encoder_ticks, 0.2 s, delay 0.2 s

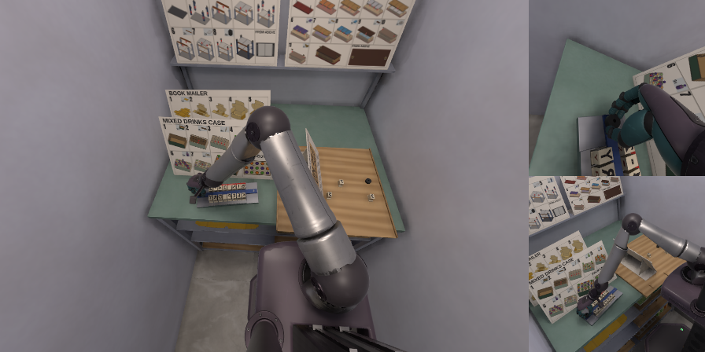R joints -31 64 24 90 19 -8 -49, 410 479 49, 0 5 -100, 43 90 4, 19, tips 16 29 124, 25 62 125, 6 63 125, -10 43 56, -22 42 50. Torso joints 821. Base. Head 3 57. Camera 12 160 843, 54 2 -84, 5 -100 0
1694,2779,2326,3072,2268,1955,1488,19,16,29,124,25,62,125,6,63,125,-10,43,56,-22,42,50,821,0,0,2048,2080,2700

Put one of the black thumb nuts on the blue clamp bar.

1696,2786,2328,3069,2265,1951,1487,4,17,51,117,23,52,122,6,52,120,-11,42,56,-22,42,50,821,0,0,2048,2079,2700
